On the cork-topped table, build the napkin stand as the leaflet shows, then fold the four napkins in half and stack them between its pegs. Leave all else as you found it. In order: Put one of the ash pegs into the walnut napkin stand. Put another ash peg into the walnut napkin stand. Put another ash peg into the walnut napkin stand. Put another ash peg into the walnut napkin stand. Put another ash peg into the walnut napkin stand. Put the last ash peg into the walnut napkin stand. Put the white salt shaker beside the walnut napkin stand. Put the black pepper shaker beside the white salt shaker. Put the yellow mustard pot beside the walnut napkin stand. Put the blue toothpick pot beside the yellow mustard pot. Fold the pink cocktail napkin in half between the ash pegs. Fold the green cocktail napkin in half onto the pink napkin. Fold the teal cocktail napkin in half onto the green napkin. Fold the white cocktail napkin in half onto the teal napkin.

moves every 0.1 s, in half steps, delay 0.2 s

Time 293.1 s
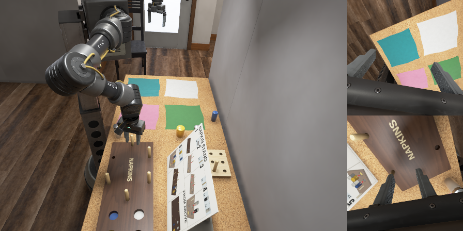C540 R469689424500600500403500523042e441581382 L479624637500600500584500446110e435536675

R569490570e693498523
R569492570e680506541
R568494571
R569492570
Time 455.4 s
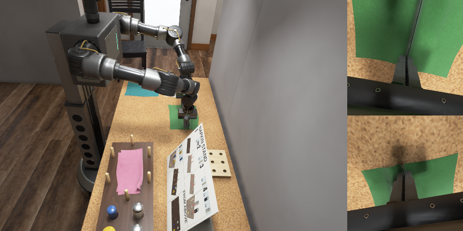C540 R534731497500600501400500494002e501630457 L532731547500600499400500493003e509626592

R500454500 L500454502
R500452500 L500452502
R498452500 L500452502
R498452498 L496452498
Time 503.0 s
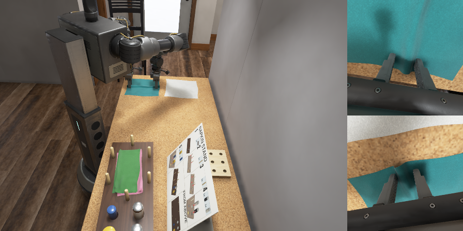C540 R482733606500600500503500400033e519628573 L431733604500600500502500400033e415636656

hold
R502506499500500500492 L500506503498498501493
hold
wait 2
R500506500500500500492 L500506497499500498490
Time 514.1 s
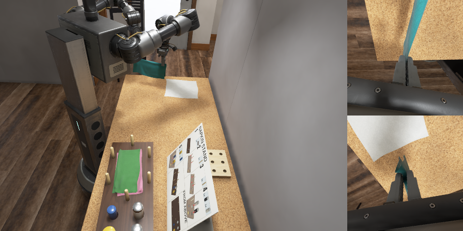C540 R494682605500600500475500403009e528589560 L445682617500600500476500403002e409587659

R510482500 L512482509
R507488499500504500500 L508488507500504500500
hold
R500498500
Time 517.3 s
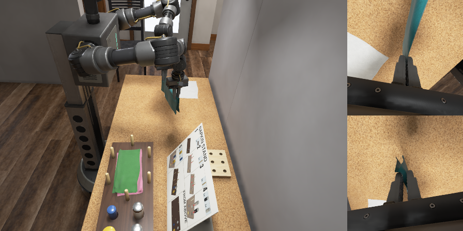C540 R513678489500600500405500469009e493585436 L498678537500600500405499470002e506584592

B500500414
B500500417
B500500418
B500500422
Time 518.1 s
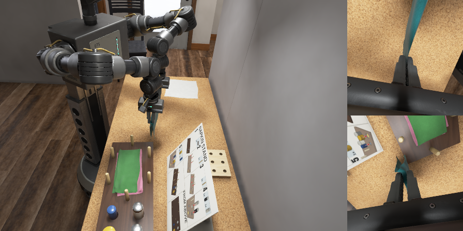C540 R481678439500600500401500516009e438585401 L489678489500600500401500517002e522584535

B500500442
B500500448
R501500502 B500500453
B500500459
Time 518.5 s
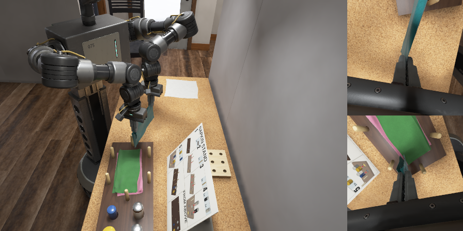C540 R464678426500600500405500533002e416585396 L480678473500600500406500533002e521584513

L503500503 B500500465
B500500472
B500500478
R501500501 L500500503 B500500484
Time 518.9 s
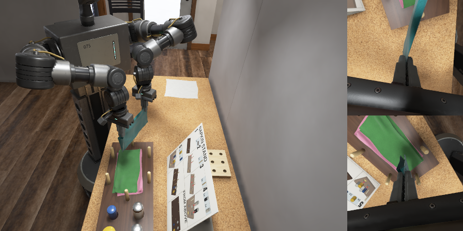C540 R452678419500600500409500542002e401585394 L474678465500600500410500543002e518584500

R503500503 B500500490
hold
R501498501
L501500501
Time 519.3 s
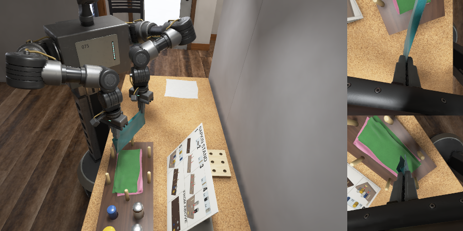C540 R449678417500600500411500545002e397585394 L471678462500600500411500546002e517584496

hold
hold
hold
hold
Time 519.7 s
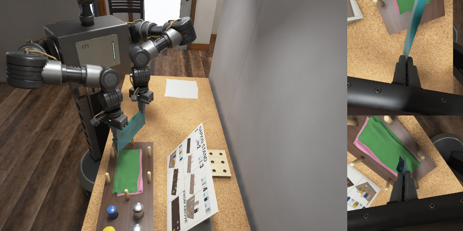C540 R449678417500600500411500545002e397585394 L472678462500600500411500546002e517584496

hold
hold
hold
R503500497500498500500 L499500499500498500500
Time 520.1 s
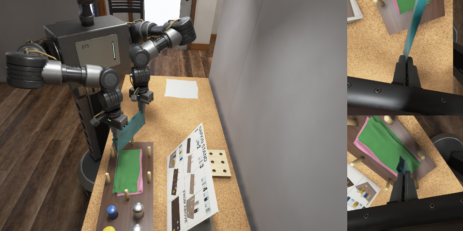C540 R449678417500600500411500545002e397585394 L472678462500600500411500546002e517584496

R505500494500496500500 L500500497500496500500
R511500488500494500500 L501500493500492500500
R517500481500490500500 L502500489500490500500
R525500472500486500500 L500500482500486500500
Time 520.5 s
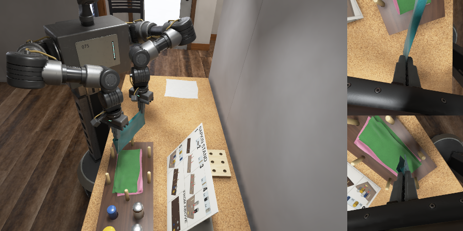C540 R450678416500600500410500543002e398585394 L472678462500600500410500543002e517584496

R531500466500482500500 L502500477500482500500
R536500460500478500500 L500500473500478500500
R540500458500476500500 L501500472499476499500
R543498458500476500500 L501500469499476499500
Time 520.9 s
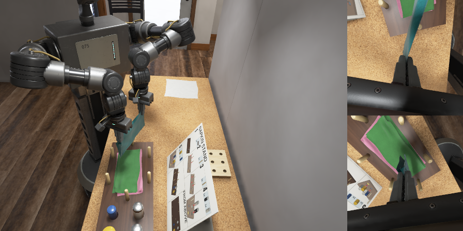C540 R455678410500600500406500533002e400586395 L472678458499600500406499533002e516585494

R543498458499476499500 L501500469500476500500
R542500460499476499500 L500498467500476500500
R542500460499476499500 L498498466500476500500
R543500461499476499500 L500500465500476500500
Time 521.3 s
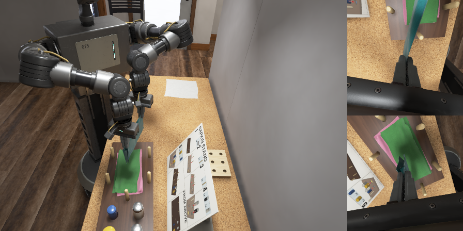C540 R462678403500600500402500519002e404586398 L472678452500600500402500519002e514586492

R543498461499476499500 L500500465500476500500
R542500462500478500500 L502500464499478499500
R542502462500480500500 L504502463499478499500
R539506463500484500500 L511506461500482500500
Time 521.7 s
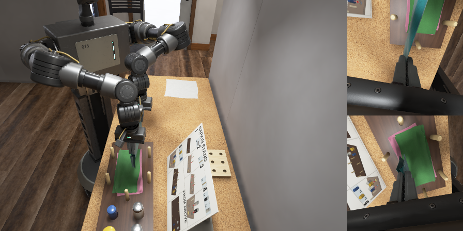C540 R471678394500600500400500502002e413588403 L472678445500600500400500502002e510588488

R536510463499488499500 L516510461500488500500
R532518464 L521518465
R527526470 L521526471e491514489
R517536481 L517536481e495520490
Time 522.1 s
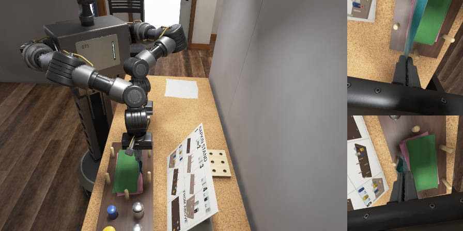C540 R478679387500600500400500493002e421592409 L475679437500600500400500493002e507590485

R509542490 L511542491e501528493
R504548496 L506548497e503530494
R501546499e510544501 L501546499e500532494
R503540500e507542501 L500540500e500526494
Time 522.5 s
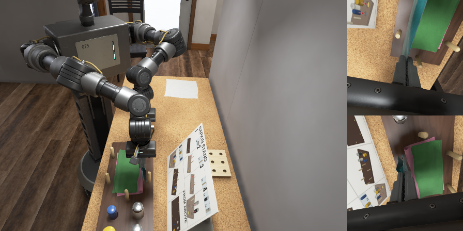C540 R481687384500600500400500493002e425600411 L477687435500600500400500493002e506595483

R500532500e504536498 L500532500
R500522500e501520501 L501520501
R500512500 L500512503
hold
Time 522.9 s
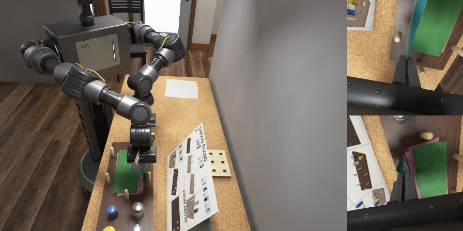C540 R481693384500600500400500493002e426606411 L477693435500600500400500493002e506599482

L500500500
hold
hold
hold
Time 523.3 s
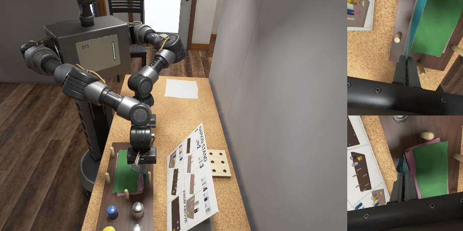C540 R481694384500600500400500493002e427607411 L477695435500600500400500493002e506600482

hold
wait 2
R499502501
R497504500 L497504500
R497508500 L497508500
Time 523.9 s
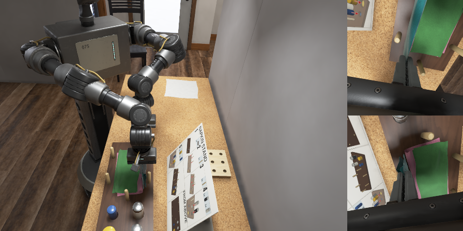C540 R481695384500600500400500493002e427607411 L477695435500600500400500493002e506600482

R496510499 L494512500
R494514500 L494514500
R492518500 L492518500
R489520501 L489520501
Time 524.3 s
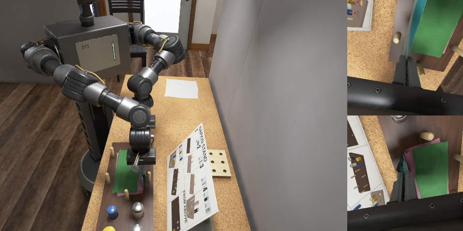C540 R480697384500600500400500493002e426608410 L477696435500600500400500493002e506602482

R487522499 L487522499
R483520498 L483520498
R481520497 L483520498
R480518498 L480518498
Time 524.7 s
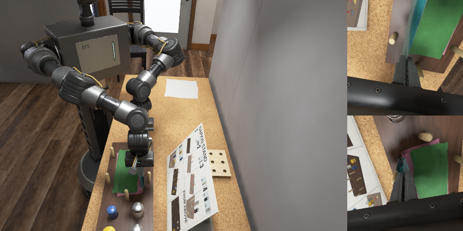C540 R478700384500600500400500493002e424609409 L475700434500600500400500493002e505604481

R480518498 L479518500
R480516498 L479516500
R480516498 L480518498
R480518498 L480518498
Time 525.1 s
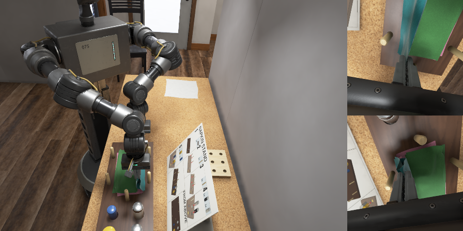C540 R474704384500600500400500493002e420611404 L470704434500600500400500493002e502608479

R480518498 L480518498
R480518498 L482518500
R480518498 L482518500
R480520501 L479520500
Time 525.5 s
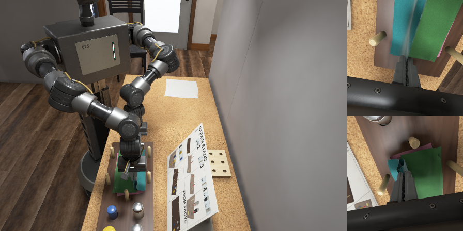C540 R470708383500600500400500493002e416612401 L467708434500600500400500493002e500610477

R480520498 L479518500
R480518498 L480518498
R480518498 L483518498
R480518498 L480518498
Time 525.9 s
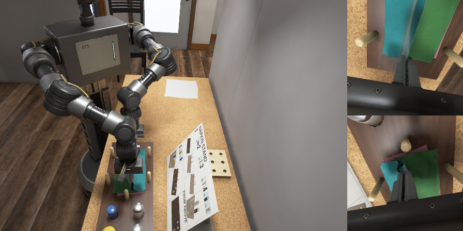C540 R467711383500600500400500493002e414613399 L463711434500600500400500493002e497613476

R482518500 L479518500
R480516498 L480518498
R479518500 L482518500e484510494
R479518500 L480518498e483508495
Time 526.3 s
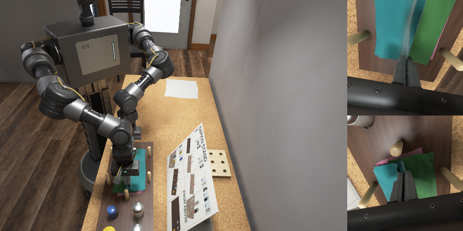C540 R463715383500600500400500493002e410615397 L459715433500600500400500493002e494617474

R480518498 L479516500
R479516497 L479518500
R480516498 L480516498
R480516498 L480518498
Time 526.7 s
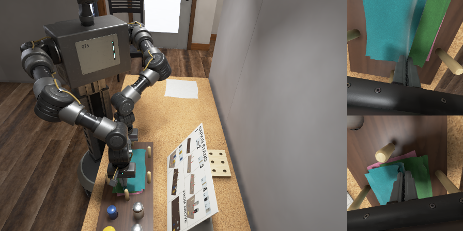C540 R459718383500600500400500493002e407617395 L455718433500600500400500493002e490619473

R480518498 L480516498e486526495
R480516498 L479516500e487528496
R482514500 L482512500e490524499
R484508499 L484510499
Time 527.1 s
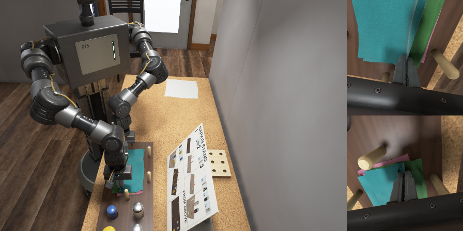C540 R455722382500600500400500493002e404619393 L451722433500600500400500493002e488623472

R487506499 L487506499
R490504499 L490506499
R493504499 L494502500
hold
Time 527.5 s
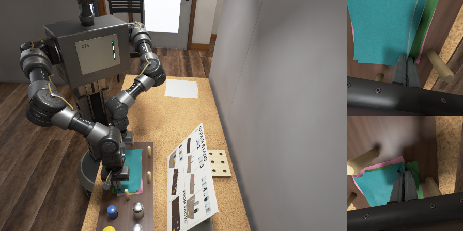C540 R453723382500600500400500493002e402619392 L449723433500600500400500493002e485625472

hold
L500500500
hold
hold
R500498500500500500511 L500500500500500500514
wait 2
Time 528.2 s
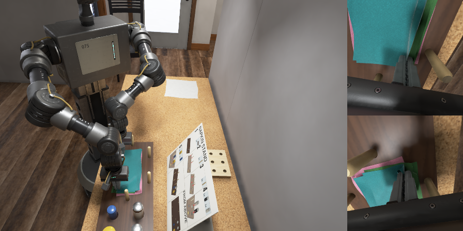C540 R452723382500600500400500493002e401619392 L448723433500600500400500493002e485626472

R500498500500500500516
R501498501
R504498501500500500506
R507500501
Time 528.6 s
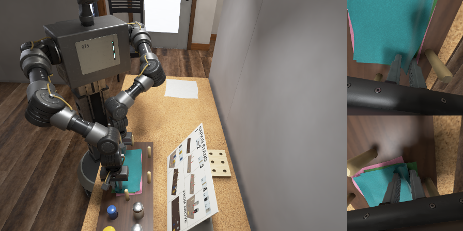C540 R452723382500600500400500493019e401619391 L448723433500600500400500493016e485626472

R507500501500500500505
R507500501
hold
R504500501
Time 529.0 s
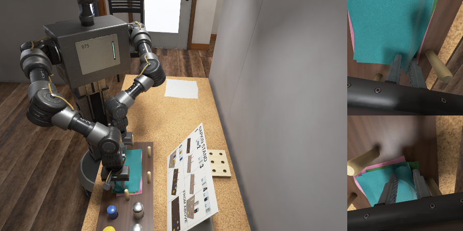C540 R453723382500600500400500493030e402619392 L448723433500600500400500493016e485626472

hold
hold
hold
R497500500500500500495 L497498500
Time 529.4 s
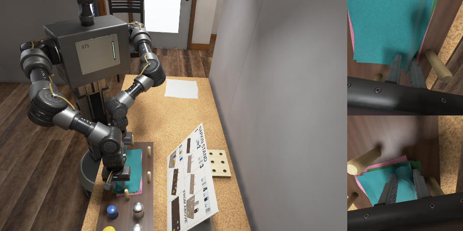C540 R454723382500600500400500493030e403619392 L448723433500600500400500493016e485626472

R494500500500500500490
R493498499500500500490 L496498499
R490498499500500500494 L494498500
R490498499 L494496500
R487498499 L493494502
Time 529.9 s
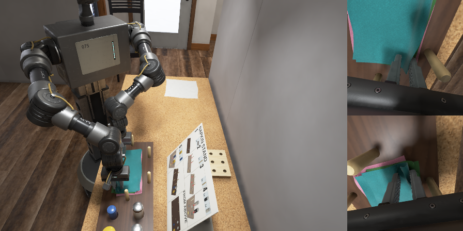C540 R453723382500600500400500493015e402619392 L448723432500600500400500493016e485625471

R487494499 L493492499
R489492498 L492492500
R490488499 L493490499
R492486500500500500503 L492486500
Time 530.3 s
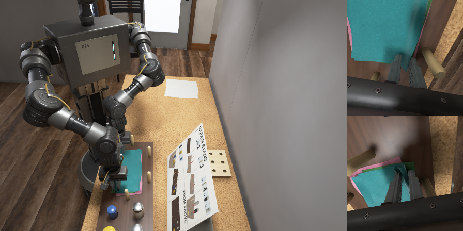C540 R450722382500600500400500493015e399618390 L446722432500600500400500493016e484625471

R492482500 L494482500
R494478500 L494480500
R497472500 L497474500
R501466501 L500466500
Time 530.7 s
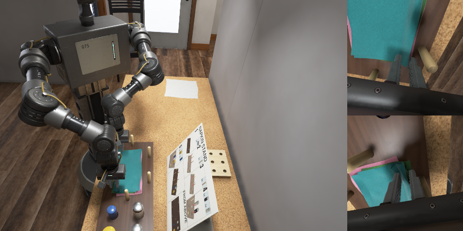C540 R449719382500600500400500493018e398617390 L445719432500600500400500493016e484623471

R506462503 L507460501
R510460501 L511460502
R514458502 L514460502
R514460502 L514462502
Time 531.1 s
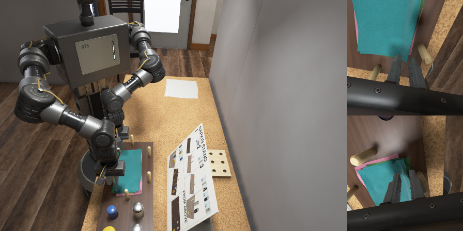C540 R449713382500600500400500493018e397613389 L446713432500600500400500493016e485620471

R514466502 L514468502
R511476502 L510474501
R507486501 L507484501
R506490500 L506490500
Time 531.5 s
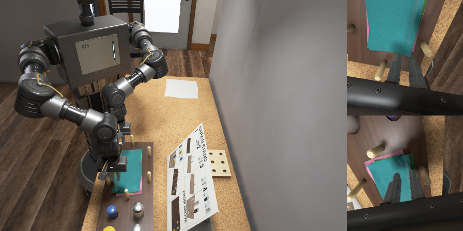C540 R452705382500600500400500493018e398607390 L448705433500600500400500493016e489614472

hold
hold
hold
R499496501500500500540 L501496501500500500540
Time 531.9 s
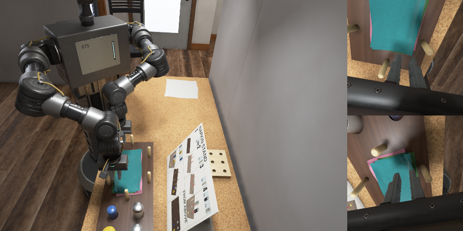C540 R453704382500600500400500493018e399607390 L449704433500600500400500493016e489613472

R499492501500502500500 L502492504500502500540
R499482504500504500500e500482503 L505482507500504500540e507480501
R499474510500506500500 L509474511500506500529
R498468517500508500500 L515468516500508500500
R498466523500512500500 L518468525500512500500e529462515
